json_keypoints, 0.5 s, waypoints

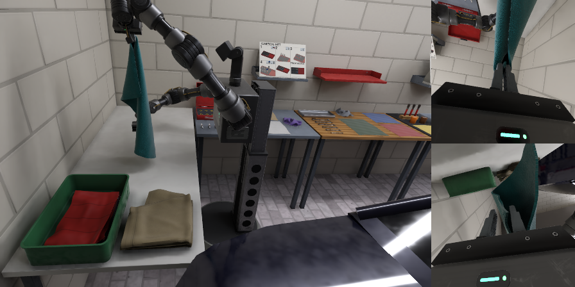R 565 0 960, -8 98 -17, -100 -8 0, 28. L 563 67 1490, -2 -82 -58, 100 -3 0, 4. Base. Camera 346 1347 1626, -14 -87 -46, -99 12 7
{"right": {"points": [575.3, -117.7, 980.9, 589.4, 2.2, 960.2, 541.4, -1.9, 960.2]}, "left": {"points": [566.1, 165.1, 1558.7, 575.4, 66.7, 1489.6, 551.2, 67.5, 1489.5]}, "base": [0.0, 0.0, 0.000]}

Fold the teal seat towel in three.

{"right": {"points": [577.7, -110.4, 981.2, 592.0, 9.3, 960.4, 544.0, 5.4, 960.3]}, "left": {"points": [565.8, 165.3, 1558.6, 574.3, 66.8, 1489.6, 551.1, 67.6, 1489.6]}, "base": [0.1, 0.0, 0.001]}
